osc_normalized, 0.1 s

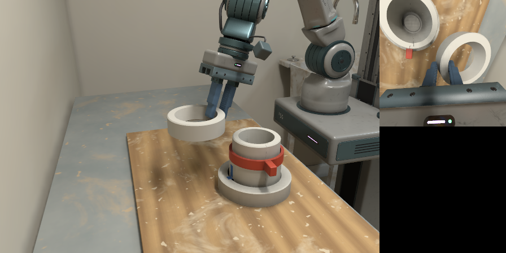R 509 282 164, 31 9 -95, 89 31 32, 22. Base. Camera 703 919 416, -19 -90 -39, -97 22 -3

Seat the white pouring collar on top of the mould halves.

[-0.128, 0.059, 0.024, 0.000, 0.000, 0.000, 1.00, 0.000, 0.000, 0.000]
